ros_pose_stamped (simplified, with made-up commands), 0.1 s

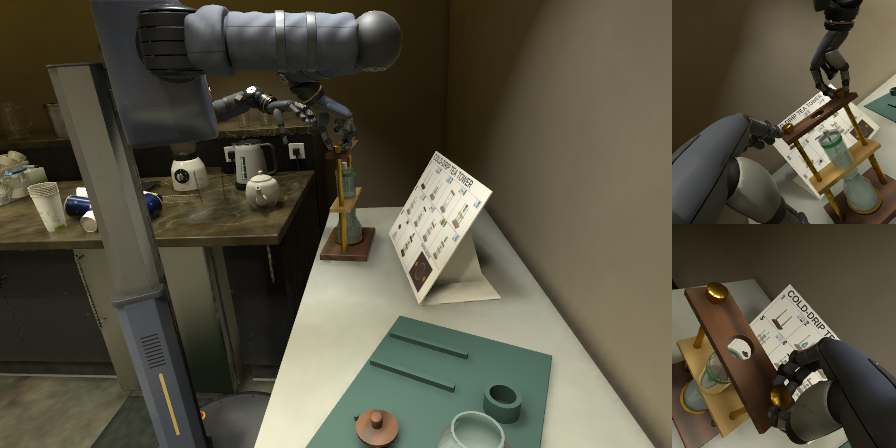R 430 -17 1181, 0 1 -100, 100 -8 0, 18, tips 15 30 124, 24 64 125, 6 62 124, -10 43 56, -22 42 51. L 404 256 1191, 20 -52 -83, -53 65 -54, 96, tips 15 12 123, 21 -106 124, 4 -106 125, -13 -107 122, -28 -104 102. Camera 28 -992 1383, 34 86 -37, 92 -39 -7
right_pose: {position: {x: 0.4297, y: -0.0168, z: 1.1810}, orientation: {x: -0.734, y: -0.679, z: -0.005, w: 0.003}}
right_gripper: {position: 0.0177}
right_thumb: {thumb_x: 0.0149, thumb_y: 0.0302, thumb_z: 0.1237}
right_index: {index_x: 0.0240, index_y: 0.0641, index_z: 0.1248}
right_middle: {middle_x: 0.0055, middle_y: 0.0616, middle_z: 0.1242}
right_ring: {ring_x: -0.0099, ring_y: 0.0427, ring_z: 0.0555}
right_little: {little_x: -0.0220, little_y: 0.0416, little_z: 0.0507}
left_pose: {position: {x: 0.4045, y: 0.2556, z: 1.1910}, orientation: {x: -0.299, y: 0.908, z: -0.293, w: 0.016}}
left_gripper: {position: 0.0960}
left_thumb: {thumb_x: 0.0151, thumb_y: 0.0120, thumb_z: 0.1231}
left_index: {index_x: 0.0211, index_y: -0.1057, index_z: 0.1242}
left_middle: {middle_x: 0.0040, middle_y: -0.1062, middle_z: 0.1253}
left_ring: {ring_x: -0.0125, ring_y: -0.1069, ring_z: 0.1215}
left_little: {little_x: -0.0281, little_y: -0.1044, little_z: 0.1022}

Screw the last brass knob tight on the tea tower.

right_pose: {position: {x: 0.4301, y: -0.0157, z: 1.1799}, orientation: {x: -0.846, y: -0.533, z: -0.002, w: 0.003}}
right_gripper: {position: 0.0029}
right_thumb: {thumb_x: 0.0194, thumb_y: 0.0495, thumb_z: 0.1175}
right_index: {index_x: 0.0226, index_y: 0.0556, index_z: 0.1221}
right_middle: {middle_x: 0.0060, middle_y: 0.0537, middle_z: 0.1206}
right_ring: {ring_x: -0.0100, ring_y: 0.0431, ring_z: 0.0552}
right_little: {little_x: -0.0217, little_y: 0.0415, little_z: 0.0504}
left_pose: {position: {x: 0.4052, y: 0.2562, z: 1.1906}, orientation: {x: -0.299, y: 0.908, z: -0.293, w: 0.015}}
